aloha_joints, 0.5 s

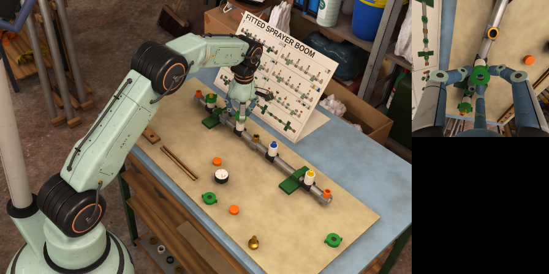R joints -7 39 69 -1 64 -161, 596 73 109, 0 0 -100, -98 20 0, 32, tips 0 -25 146, 21 12 146, -21 12 146. Torso joints 280. Base. Camera -195 -682 1104, 46 54 -71, 76 -65 0
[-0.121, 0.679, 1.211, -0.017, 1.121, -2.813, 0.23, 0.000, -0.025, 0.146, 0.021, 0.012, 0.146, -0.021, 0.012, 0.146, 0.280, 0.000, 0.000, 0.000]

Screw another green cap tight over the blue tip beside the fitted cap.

[-0.120, 0.696, 1.226, -0.017, 1.090, -2.813, 0.12, 0.000, -0.013, 0.141, 0.006, 0.004, 0.139, -0.006, 0.004, 0.139, 0.280, 0.000, 0.000, 0.000]
